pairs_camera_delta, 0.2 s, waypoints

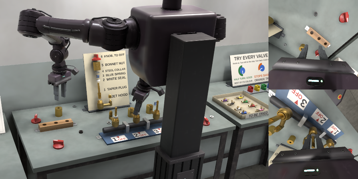R 12 103 1752, -25 86 45, -35 36 -87, 18. L -351 31 1743, -6 91 40, -51 32 -80, 37. Base. Camera 896, 6 -92 -40

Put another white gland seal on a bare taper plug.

R: position x=+0 y=+0 z=+0 rotation rx=+0.0 ry=-0.1 rz=+0.1 grip=+15 | L: position x=+0 y=+0 z=+0 | base forward=+0 left=+0 turn_left=+0.0
